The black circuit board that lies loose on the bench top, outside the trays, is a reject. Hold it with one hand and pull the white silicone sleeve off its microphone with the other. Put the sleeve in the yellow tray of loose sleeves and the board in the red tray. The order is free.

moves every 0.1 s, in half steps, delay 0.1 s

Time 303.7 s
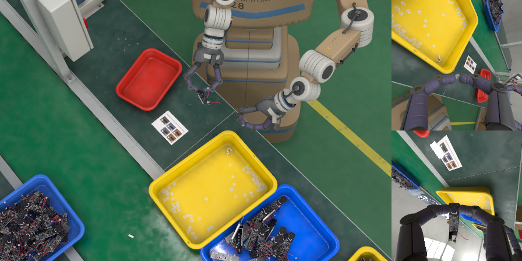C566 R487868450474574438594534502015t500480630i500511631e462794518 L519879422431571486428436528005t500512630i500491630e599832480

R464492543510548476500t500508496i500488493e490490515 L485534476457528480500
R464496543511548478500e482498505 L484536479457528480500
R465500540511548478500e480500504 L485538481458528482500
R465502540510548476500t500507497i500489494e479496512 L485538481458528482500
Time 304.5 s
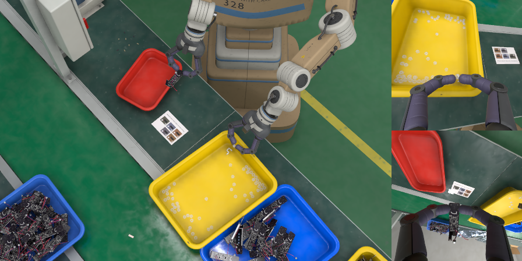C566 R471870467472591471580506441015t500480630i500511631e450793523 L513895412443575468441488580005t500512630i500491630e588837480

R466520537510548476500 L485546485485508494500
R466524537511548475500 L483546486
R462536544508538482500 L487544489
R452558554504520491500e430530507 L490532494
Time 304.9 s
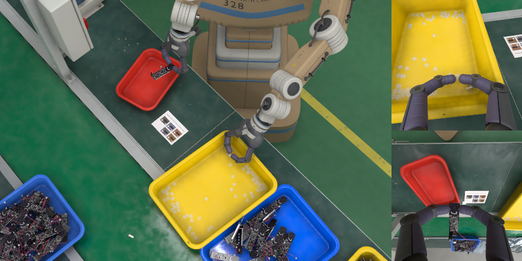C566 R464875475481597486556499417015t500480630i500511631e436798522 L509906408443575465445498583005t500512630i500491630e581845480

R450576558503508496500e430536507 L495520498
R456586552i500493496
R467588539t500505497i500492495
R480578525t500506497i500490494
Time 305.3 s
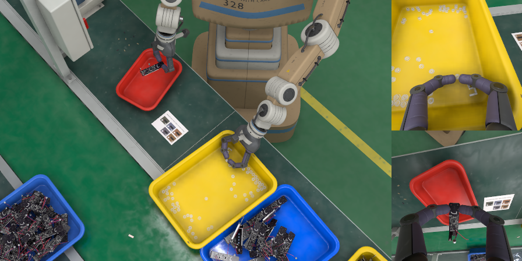C566 R454892486483598488551498414015t500480630i500511631e423806523 L507910407443574465445498583005t500512630i500491630e579848481

R485570518t500507497i500489494
R492560511t500508496i500488493
R497548506
R499536503t500506497i500491495
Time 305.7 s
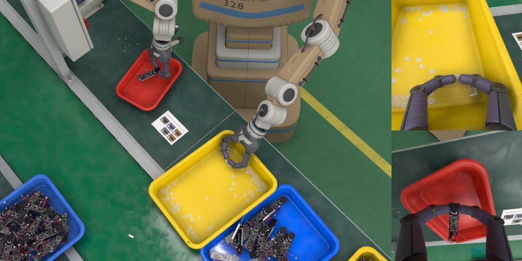C566 R451905489483598489551499414015t500480630i500511631e421812518 L508910407443574465445498583005t500512630i500491630e579848481

R501520502t500505497i500492495
R501508502t500504498i500494497
hold
hold
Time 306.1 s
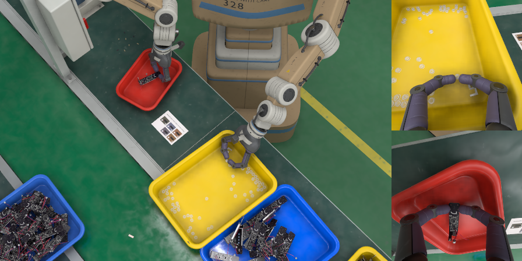C566 R451911489483598488551499414015t500480630i500511631e421815515 L508910407443574465445498583005t500512630i500491630e579848481

hold
hold
L503498505
R504496503 L504498507
hold
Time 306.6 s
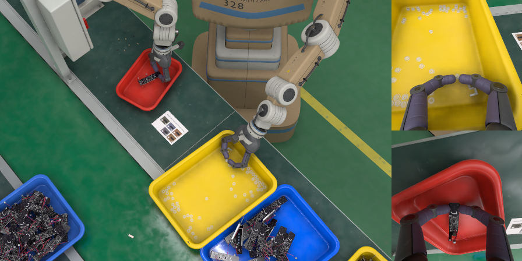C566 R451911489483598488551499414015t500480630i500511631e421815515 L508910407443574464445498583005t500512630i500491630e580848481

hold
hold
R501496502t500502499i500497498 L503496505t500497498i500504498
R501494502t500501500i500499500 Lt500501500i500501500
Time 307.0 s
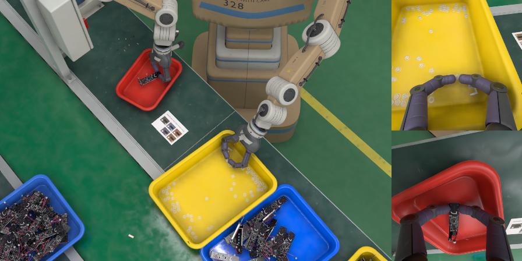C566 R451911489483598488551499414015t500480630i500511631e421815515 L508910407443574465445498583005t500512630i500491631e580848480

Rt500498500i500502500 L503494505t500502500i500498500
R503494501t500495500i500505500 Lt500505500i500495500
R503494501t500490500i500515500 L504494503t500511500i500488500
R501490502t500488501i500518500 L504490503t500514501i500488500
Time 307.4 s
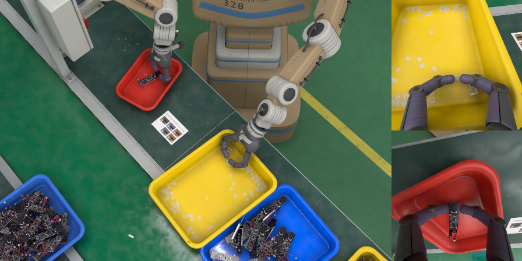C566 R451911489483598488551499414021t500476630i500514631e421815515 L508910408443574465445498583010t500515630i500488631e580847480

R502478503t500494500i500514499 L503478505t500513501
R504460503t500498500 L507462508t500509501
R505438504t500501500 L513442511t500505501
R507422505t500501500 L519428514t500497500
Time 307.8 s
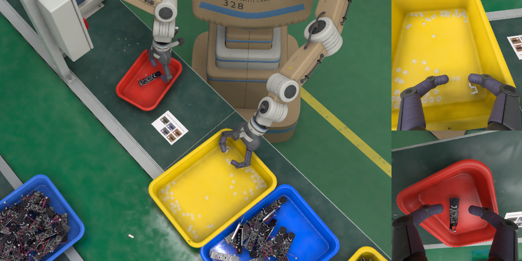C566 R451905489483598488551499414044t500468631i500529631e420813517 L508904408443574464445498583035t500529631i500478631e581845481

R508420507t500501499 L525428516t500494499
R508428507 L526436518t500494499
R508440507 L525448516
R510452506 L519458514
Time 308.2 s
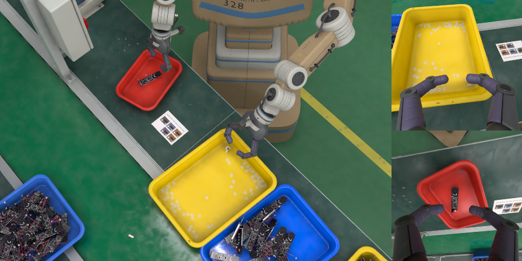C566 R452888490483598488551498414044t500469630i500530631e421805527 L513889411443574464444498583030t500524630i500477631e590832481

R506472503e512484509 L512478509
L507490505
hold
hold
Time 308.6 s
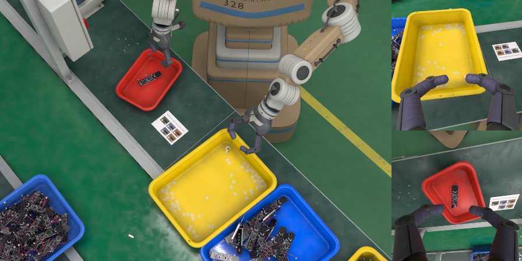C566 R453885490483598488551499414044t500469630i500530631e422803529 L515887412443574464445498583030t500524630i500477631e591829482

hold
L502498503
hold
hold
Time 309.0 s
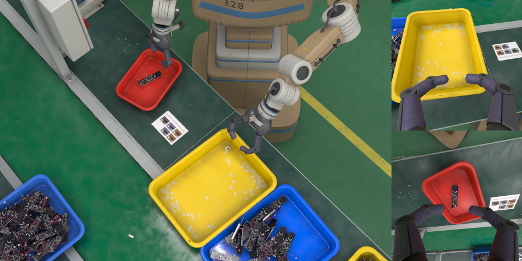C566 R453885490483598488551499414044t500469630i500530631e422803529 L515887412443574464445498583030t500524630i500477631e591830482

hold
hold
